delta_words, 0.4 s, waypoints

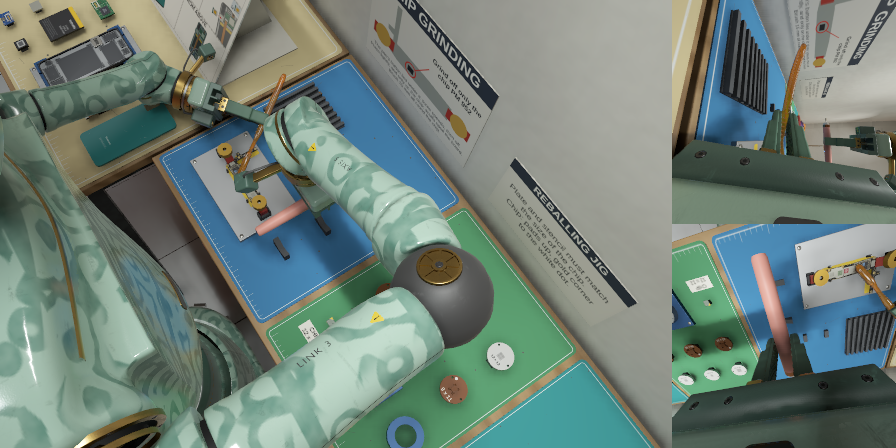R -10 848 379, 6 100 4, -54 0 84, 19. L -103 932 571, 95 16 -28, 4 -92 -39, 9. Base. Camera 990, 3 93 37, 100 -3 0

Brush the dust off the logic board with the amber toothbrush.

R right 0 close 18 L left 11 down 2 near 11 tipaway 1 close 9 B500500500
